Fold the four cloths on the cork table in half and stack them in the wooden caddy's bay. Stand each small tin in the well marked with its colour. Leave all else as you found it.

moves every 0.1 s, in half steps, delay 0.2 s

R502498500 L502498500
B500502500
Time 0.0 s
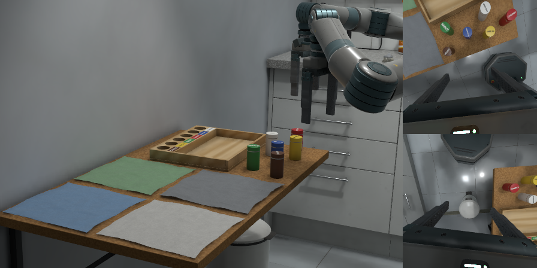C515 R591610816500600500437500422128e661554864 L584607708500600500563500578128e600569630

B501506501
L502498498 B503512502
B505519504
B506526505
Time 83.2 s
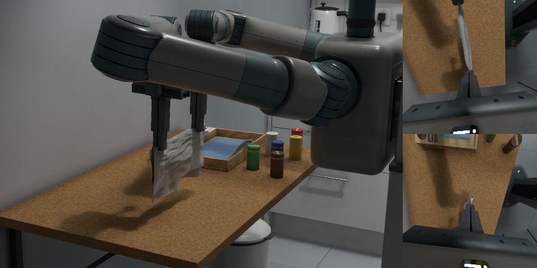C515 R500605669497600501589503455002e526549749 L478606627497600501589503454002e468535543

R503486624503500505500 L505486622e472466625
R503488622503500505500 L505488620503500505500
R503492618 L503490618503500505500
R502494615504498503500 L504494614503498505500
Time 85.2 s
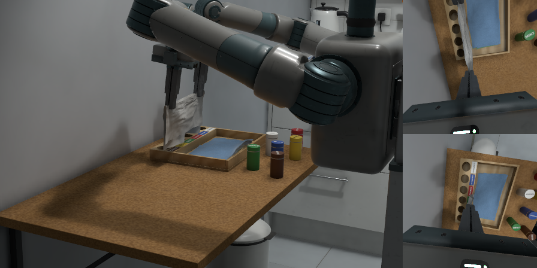C515 R500605772489599505590512458002e585559795 L480605729489599504590512458002e476532642

R503506591503500505500e529506508 L502506587505500507500
R503506575505500505500e521500505 L502508573
R504508559505500505500 L502508557505498507500
R504510541 L502510541
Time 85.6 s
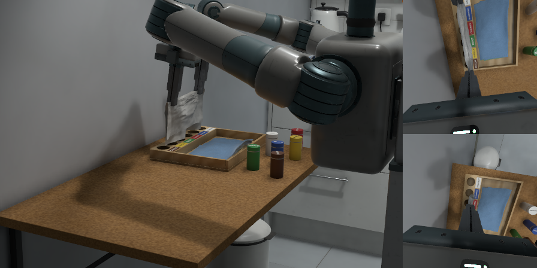C515 R500606788487599506590515458002e591559796 L480606745487599506590514458002e486536655

R507514525503500507500 L505514523503500507500
R511520510503500508500 L509522507503500507500
R516530498505498509500 L517532496505500509500e494502499
R522538489505500509500e539532510 L522538489505500511500
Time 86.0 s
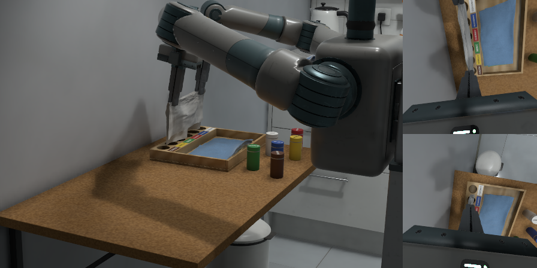C515 R500608793484598508589518459002e593560797 L481608750485599507590517459002e489539659

R526542486505500511500e543536510 L527542484505500511500
R531546482505500511500 L529544480505500511500
R535542481505500511500 L535542479505500511500
R540536477505500511500 L540536477505500511500
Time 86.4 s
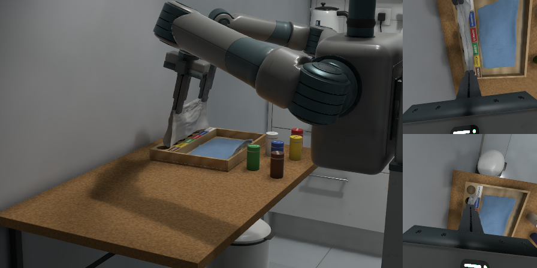C515 R504614792479597510588523459002e599564798 L484615749479597509588523459002e488538659

R548532477505500509500 L546534474505500511500
R552530475505500509500 L552532473505500509500
R556530474505500509500 L554530473505500509500e504492503
R556530474505500509500 L554530473505500509500e507492507
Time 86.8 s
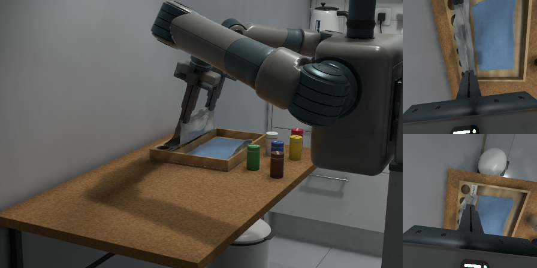C515 R511621788473595513587530460002e611568799 L491622746473595512587530460002e487538657

R552528475503500508500 L552528473503500508500e511492510
R550528477503500508500 L550528475503500508500e512498512
R546526478503500508500 L546526476503500508500e514500514
R544524478503500508500 L544526476503500507500e514504516
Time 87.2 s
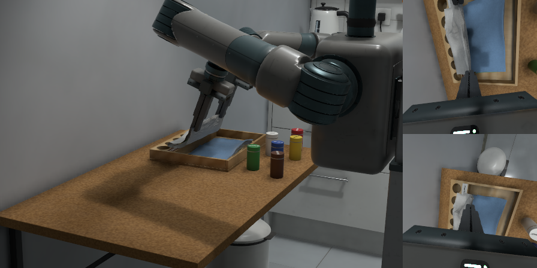C515 R518626785469594515585535461002e619569799 L498626742469594515585535461002e487536657

R546524478503500507500 L544524478503500507500e514500514
R546526478503500507500 L544526476503500507500
R548530478505500509500 L546530476503500508500
R548532477505500509500 L548534475503500508500
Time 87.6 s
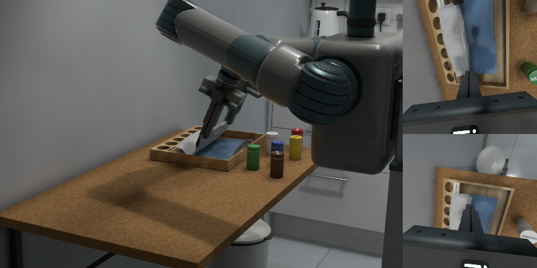C515 R526631781464592517583540461002e630570798 L506631739464592517584539462002e490536660

R548532477505500509500 L548534477503500508500
R546532478503500507500 L546532476503500508500e515526522
R539528481 L539530479e507538519
R533526484 L533526482e498542512
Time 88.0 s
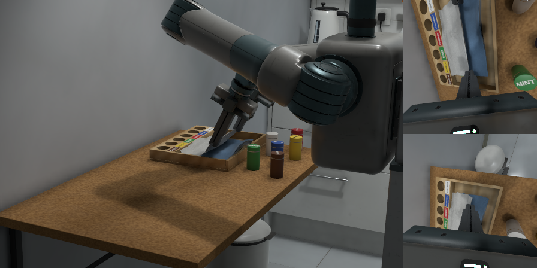C515 R533636778460590519581544462002e639571797 L513636735460590518581544462002e493537663

R526520488 L524520487
R520516491 L518516488
hold
R507504495502500502500 L507504495
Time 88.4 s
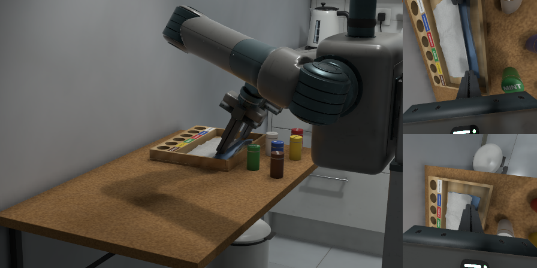C515 R538640776459589519581545462002e643571796 L518640733459589519581545463002e493542665

hold
hold
R500498498500500500500
hold
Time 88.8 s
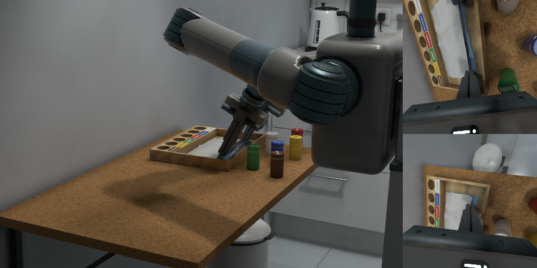C515 R538641776458589519581546463002e644571795 L518641733459589519581545463002e493543665

hold
R500496498500500500516 L501498496500500500516
hold
hold
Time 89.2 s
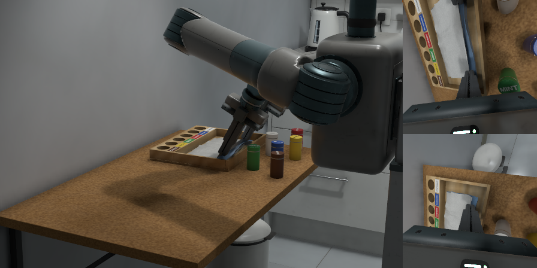C515 R538641776459589519581545463009e644571795 L518641733459589519581545463010e494543665

hold
R502496498 L502496498
R505490497 L505490497
R509482495 L509482495
R513474492 L513472492
R516466490 L516466490
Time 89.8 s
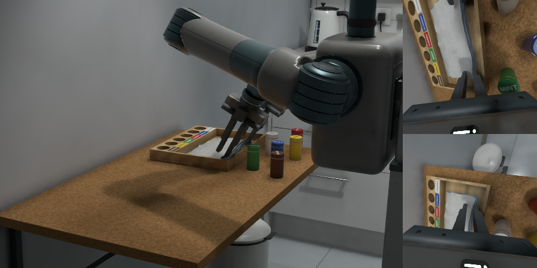C515 R539640776459589519581546463018e644571795 L519640733459589519581545463018e494542665

R518464488 L518464490
R518462488 L518462490
R518462490 L518462490
R515460492500500498500 L516460490
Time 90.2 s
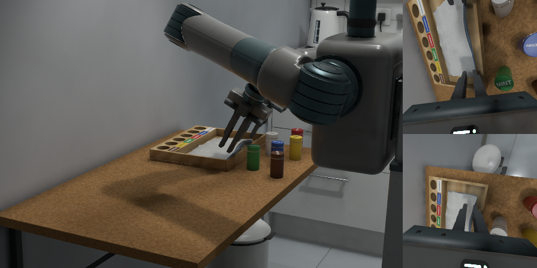C515 R541636775459589519581546463018e647569795 L521636732459589519581545462018e494539664

R509458493497500493500 L511460492499500494500
R505456495494500487500 L505456495496500487500
R498456498489500478500 L498456498491500477500
R496458497486500470500 L494456499488500470500
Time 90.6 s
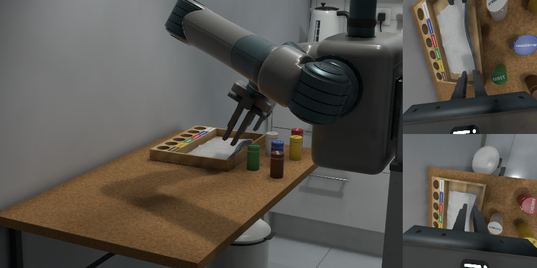C515 R543629774460590518581544462018e647568795 L523630731460590518581544462018e494536663

R494460497486500468500 L494460499486500468500
R495464495488498470500 L494466497486500470500
R497474495491498479500 L498476498491500479500
hold
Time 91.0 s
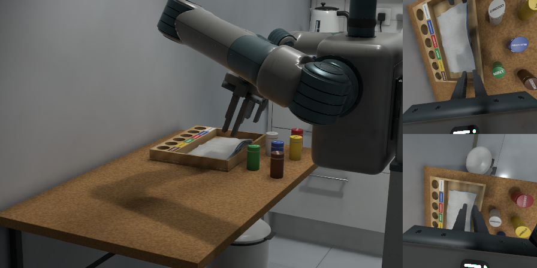C515 R543624774472595513586531460018e640567797 L522624731472595513586531460018e489536659

hold
hold
hold
L498498498500500500500
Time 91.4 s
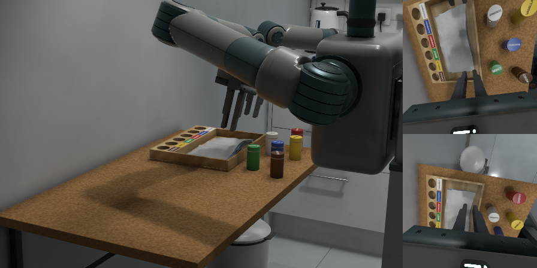C515 R542621774481598508589521460018e633567798 L522621731481598509589521459018e487537657

hold
hold
R510494489499500496540 L519496482498500498540
R519492480497500493500 L541494465497500493500e500494498
